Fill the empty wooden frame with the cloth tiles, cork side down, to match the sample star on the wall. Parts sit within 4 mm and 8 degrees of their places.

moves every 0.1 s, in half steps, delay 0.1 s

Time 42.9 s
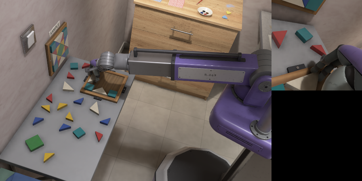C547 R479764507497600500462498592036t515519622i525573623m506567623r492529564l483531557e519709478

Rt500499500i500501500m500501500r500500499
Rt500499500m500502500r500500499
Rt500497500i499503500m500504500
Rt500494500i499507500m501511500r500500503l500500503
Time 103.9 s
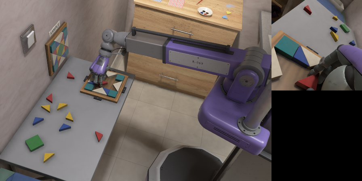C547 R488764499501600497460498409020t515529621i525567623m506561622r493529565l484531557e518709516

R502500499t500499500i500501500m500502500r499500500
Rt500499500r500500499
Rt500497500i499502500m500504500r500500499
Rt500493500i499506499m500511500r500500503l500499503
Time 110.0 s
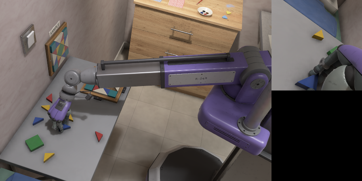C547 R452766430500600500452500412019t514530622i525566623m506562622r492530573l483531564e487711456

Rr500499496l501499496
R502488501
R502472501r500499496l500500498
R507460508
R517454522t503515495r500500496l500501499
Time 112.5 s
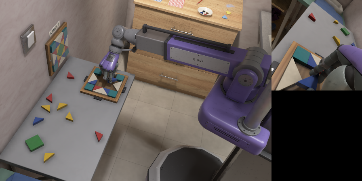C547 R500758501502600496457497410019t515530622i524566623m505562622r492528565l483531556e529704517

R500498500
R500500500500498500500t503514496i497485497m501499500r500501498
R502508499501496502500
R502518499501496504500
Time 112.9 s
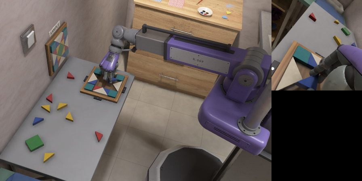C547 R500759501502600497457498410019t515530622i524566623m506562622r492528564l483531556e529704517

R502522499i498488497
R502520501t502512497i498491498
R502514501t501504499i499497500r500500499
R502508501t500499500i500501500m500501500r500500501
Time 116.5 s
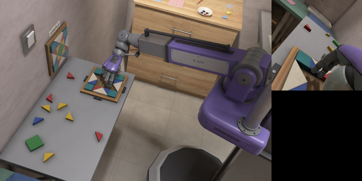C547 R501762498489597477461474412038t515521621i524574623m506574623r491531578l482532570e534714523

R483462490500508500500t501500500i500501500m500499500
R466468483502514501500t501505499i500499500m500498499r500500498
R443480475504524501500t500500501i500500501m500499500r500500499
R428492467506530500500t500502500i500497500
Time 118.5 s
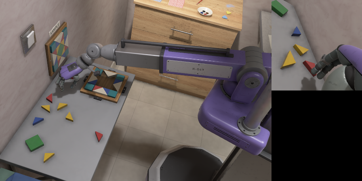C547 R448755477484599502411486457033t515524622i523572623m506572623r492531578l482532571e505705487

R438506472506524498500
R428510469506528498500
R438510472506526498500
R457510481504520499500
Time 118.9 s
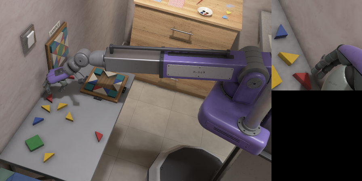C547 R435757471487599508404489474033t515523622i523572623m506572623r492531578l482532571e493705476

R481506491
R495500497501504502500
hold
hold
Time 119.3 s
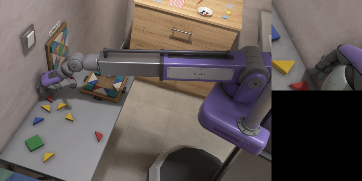C547 R430758469487599510403490480033t515523622i523572623m506571623r492531578l482532571e488707471

R502498501
hold
hold
R503498503
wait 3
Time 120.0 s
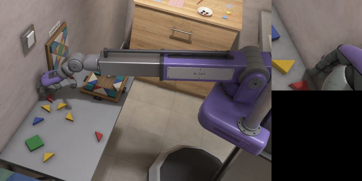C547 R430758469487599510403490480033t515523622i523572623m506571623r492531578l482532571e488707471

R502512499
R504526499
R502532499
R502528501t500501500m500498500
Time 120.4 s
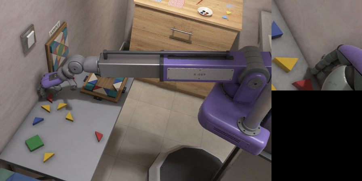C547 R431762469487599510403490480033t515523622i523572623m506571623r492531578l482532571e488709471

R502518501t500505500i500497500m500495500
R502508501t500508500i500493500m500495500
R502502499t500504500i500490500m500495500
Rt500504500i500495500m500495500
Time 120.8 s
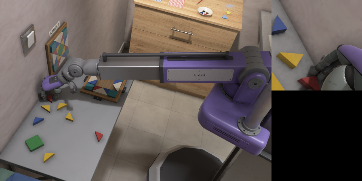C547 R430766469487599510403490480026t515527622i523569623m506568623r492531578l482532571e488713471

Rt500503500i500497500m500495500
R502498501t500499500i500501500m500495500
Rt501507498i499496499m500497498r500500498l501500499
Rt502514495i499492498m499494497r500499496l501499496
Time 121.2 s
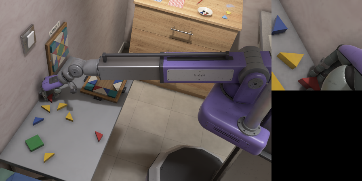C547 R430766469487599510403490480019t515530622i524564623m506564624r492531578l482532571e488714471

Rt502518493i499491498m499493496l502499496
Rt501514496i499494499m500494498r500499496l502499496
Rt501513496i499492499m500494498r500499496l502500496
Rt501512496r500499496l501499496
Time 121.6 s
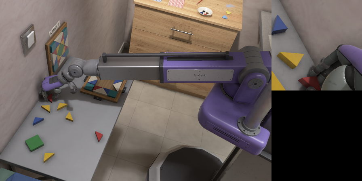C547 R430766469487599510403490480016t515532621i524564623m506562622r492531575l483531566e488714471

Rr500499496l501499496
Rr500499496l501499496
R502490501
R502474501r500499496l500500497
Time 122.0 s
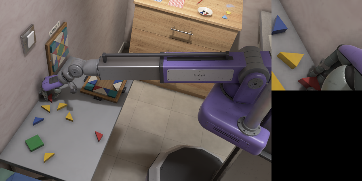C547 R430766469487599510403490480016t515531621i524563623m506562623r492529570l484530561e488714471

R511458503500498500500
R528450509500496500500r500499496
R548460521500494500500r500500496l500501499
R570476532500492500500
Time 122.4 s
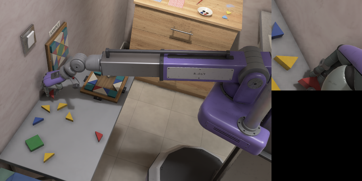C547 R434758470487599510403490478016t514531621i524562623m506562623r492528567l483530558e490708472

R586490537500488500500
R595496539500488500500t502514495i498492498r500500497l501500500
R600498542500486500500t502516494i498491498m500493497
R602498543500486500500t503518493i498490497m500492496
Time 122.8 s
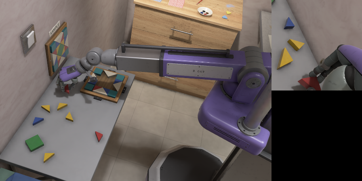C547 R451757478486599509405489471016t515531621i524563623m506562623r492528565l483531557e506705480

R603500545500486500500t503519493i498489497m500491496
R602500543499486498500
R600500544499486498500m500492497
R600498544499488498500
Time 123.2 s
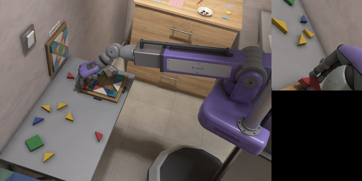C547 R472757487485599507409489461016t515532621i524563623m506562622r492528564l483531556e525705489

R596498543500488500500
R588498539500488500500
R572502531499490498500
R555510524499492498500
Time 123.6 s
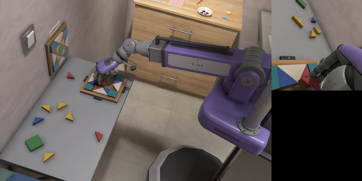C547 R489756494483598506412488454016t515532621i524563623m506562622r492528564l483531556e543704497

R534510515
Rt501512496i499492498m500495498
hold
hold
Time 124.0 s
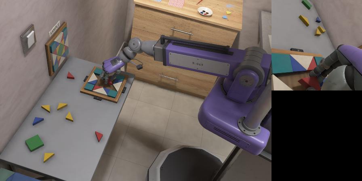C547 R497758497484599505413488451016t515532621i524563623m506562622r492528564l483531556e549705501

hold
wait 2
R500500500
hold
hold
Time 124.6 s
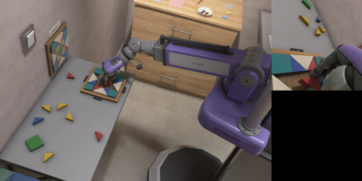C547 R497758497484599505413489451016t515531621i524563623m506562622r492528564l483531556e549705500

R502498501
hold
R502504501498500499500
R500514500496500493500
R500520500496502493500
R500522500
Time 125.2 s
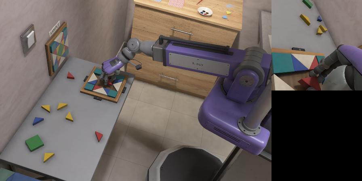C547 R496760497487599504413490451016t515531621i524563623m506562622r492528564l483531556e548706501

R502518501t501506498i499496499m500498499r500500499
R502510501t501500500i500499500m500499500r500499500l501500500
R502504501t500499500i500501500m500501500r499500500l500500499
R502502499r500500499l499500500
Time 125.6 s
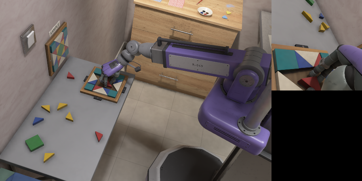C547 R497764497488599503413491452018t515530622i524564623m506563623r492528564l484531556e547709501

Rt500499500i500501500m500501500r500501500l500500501
Ri500501500m500502500l500500501
Rt500496500i500507500m500505500
hold
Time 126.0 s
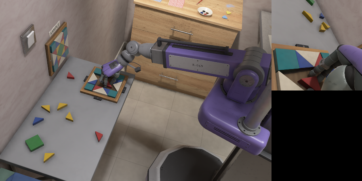C547 R497764497488599503413491452021t515529622i524565623m506565623r492529565l483531556e547710501

Ri500503500r500500502l500500502
Rm500502500r500500503l500501505
Rl500501505
R502498501499500498500r499500503l500501505
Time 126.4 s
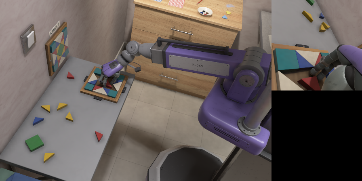C547 R497764497488599503413491452028t515526621i524569623m506569623r492529567l483531559e547710501

R500484500501500489500r499500503
R496466501506500477500r499500503
R492464515510500470500r500501503l500500502
R489478532509500468500r500501503l500500506
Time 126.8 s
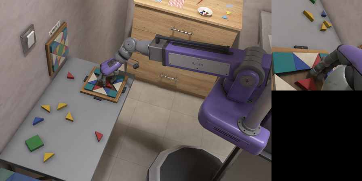C547 R496761497496600505412498452029t515526622i524569623m506569623r492529571l482532562e543705501

R488494537509500468500r500501503
R488504531510500470500r500501503
R492512517510502476500r500501503l500501504
R497518505506502484500l500501502
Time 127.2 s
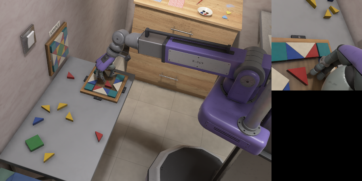C547 R494759504520597512415524453029t515526622i524569623m506569623r492530576l482532568e530700504

R508516493502500491500i499501499r500501502l500501502
R519506486l500500502
R527500480i500501500
R531498476
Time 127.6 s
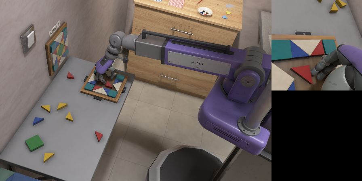C547 R496762503526596514416529454029t515526622i524569623m506569623r492531578l482532570e527702503

R529498479
R526498482
R521498486
R514498490
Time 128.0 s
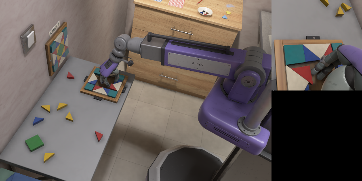C547 R502762498526596514416529454029t515526622i524570623m506569623r492531578l482532571e533701498

R509498495
hold
R502500499i499499499
hold
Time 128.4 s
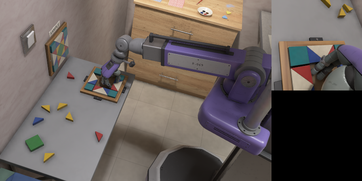C547 R503762497526596514416529454029t515526622i524571623m506569623r492531578l482532571e535701497

hold
R502498501
hold
hold
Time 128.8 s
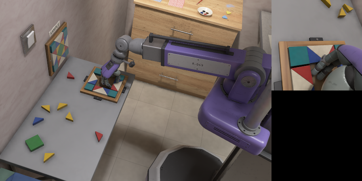C547 R503762497526596514416529454029t515526622i523570622m506569623r492531578l482532571e535701497

R502496501
R499482502
R496466501t500497500i500503500m500503500
R494462487501506502500t500493500i500506500m500507500
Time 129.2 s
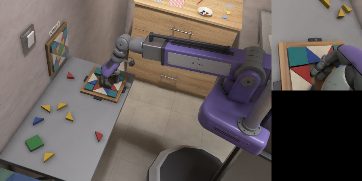C547 R503760497526596514416529454029t515526622i523570622m506570623r492531578l482532571e535700497

R490466467499514502500
R485480442497522505500m500504500
R480490423496530509500
R479498408497534511500
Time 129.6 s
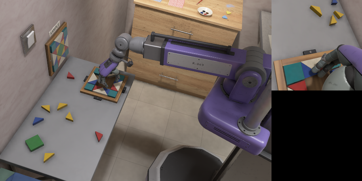C547 R500755488525596510411527464042t515519622i523575622m506576623r492531578l482532571e535695491

R480498402497538511500
R482498403497538511500
R484498403497538511500
R487498404498538513500
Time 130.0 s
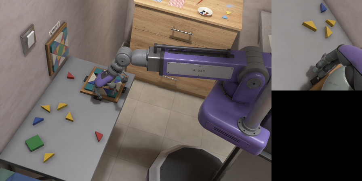C547 R496755470520598504403520485042t515519622i523576622m506576623r492531578l482532571e537696472

R489498405500540513500
R494498408500538513500
R495498406500538513500
R498502409501538510500
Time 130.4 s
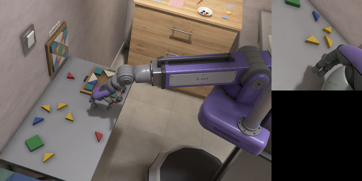C547 R492755448511599499402511516042t515519622i523576622m506576623r492531578l482532571e539697452

R499504411501540510500
R503508418501536510500
R505510430503532510500
R506512448502524508500
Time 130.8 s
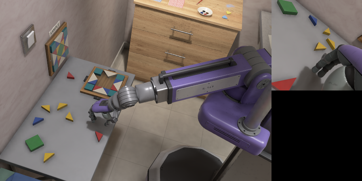C547 R492756431504600499408504539042t515519622i523576622m506576623r492531578l482532571e541700431

R504512463501518504500
R503508482
hold
hold
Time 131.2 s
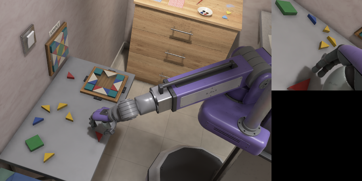C547 R492758423500600500414500551042t515519622i523576622m506576623r492531578l482532571e541703421

hold
hold
R501514502
R501528502
R501534502
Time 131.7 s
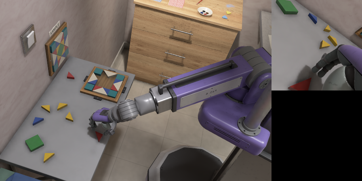C547 R492760423501600500414501550042t515519622i523576622m506576623r492531578l482532571e541703421

R502528501501500502500t500502500m500499500
R502518501t500505500i500496500m500495500
R502510501t500508500i500493500m500492500
R500504500t500510500i500490500m500489500
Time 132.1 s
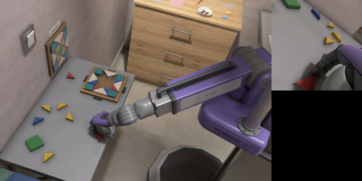C547 R492766423500600500414500550037t515522622i523574622m506573623r492531578l482532571e541709421

Rt500509500i500491500m500495500
Rt500498500i500497501m500495500
Rt501502499i500502500m500499499
Rt502508497i499499499m500496498r500499497l501500498
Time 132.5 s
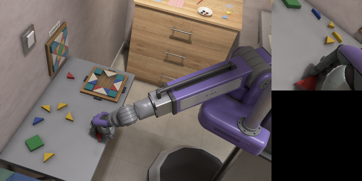C547 R492766423500600500414500550026t514526622i524568623m506566623r492531578l482532571e541709421

Rt502515496i499496499m500495498r500499496l502499496
Ri499494498
Ri499491498m500496499r500499496l502499496
Rt501510497i499488498m500496499r500499496l502499496
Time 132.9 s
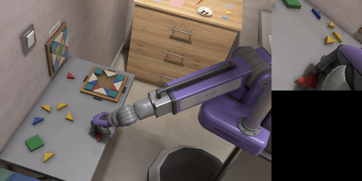C547 R492766423500600500414500550021t515531621i524570623m506563621r492531575l483531567e541709421

Rr500499496
Rt500511497m500498500r500499496l501499496
Ri498489498m500498500r500499496l501500497
hold
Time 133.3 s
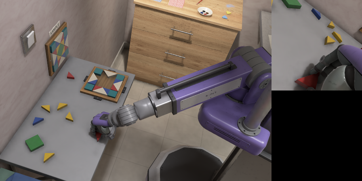C547 R492766423500600500414500550019t515531621i525568623m506561621r492529572l484530563e541709421

R501490502t501512496m500497499r500499496l500500498
R501474502
R501460510t502513496i498488497r500499496l500500498
R500454527
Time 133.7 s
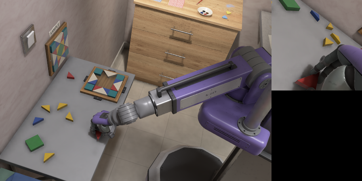C547 R492763423500600500414500550018t514531621i525568623m506561622r492528568l483530559e541707421

R496462551498498501500
R492480573498496501500r499500497l500501499
R491494590500494500500
R490498603500494500500
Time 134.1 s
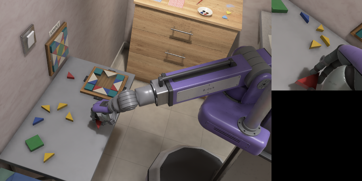C547 R491757435500600499413500549018t514531621i525568623m506561622r492528565l483530557e541702429

R492498609501494502500
R496498609499496502500
R499498611499496502500
R499498611500494500500m500498500r500501498
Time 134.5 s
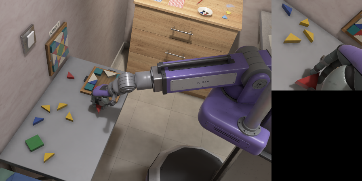C547 R489757454500600499411500545018t514531621i525568623m506561622r492528565l483531557e541701448

R500498608500494500500
R502498608501494502500
R507498608501496502500
R509498608500496500500
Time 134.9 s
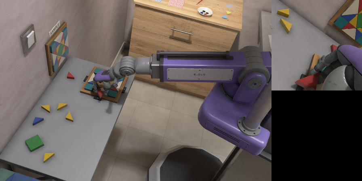C547 R489757477499600498409500541018t514531621i525568623m506561622r492529564l483531557e541701467

R509498604500494500500
R509498595
R510502578501496502500
R509508558
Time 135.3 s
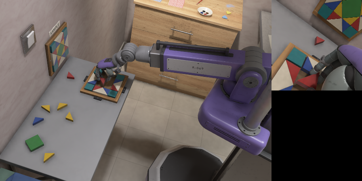C547 R491757500499600497407500538018t514531621i525568623m506560622r492529564l483531557e542702485

R506508534t503513496i497487497
R504504513
hold
hold
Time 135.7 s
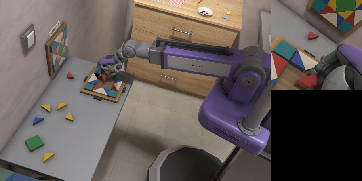C547 R492758506499600497407500537018t515531621i524568623m506560622r492529564l483531557e543703492

hold
R500510500498498499500
R501520502496498499500
R502524501496500499500
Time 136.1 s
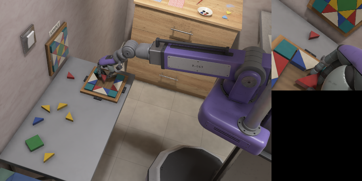C547 R492760506499600496407501536018t515531621i524568623m506560622r492529564l483531557e542704492

R502520501t501509498i498490498m501500500
R502512499t500503499i499497499m501500500r500500499
R502506499t500499500i500501500m500501500r500500501l501500500
R502504499r499500500l499500500
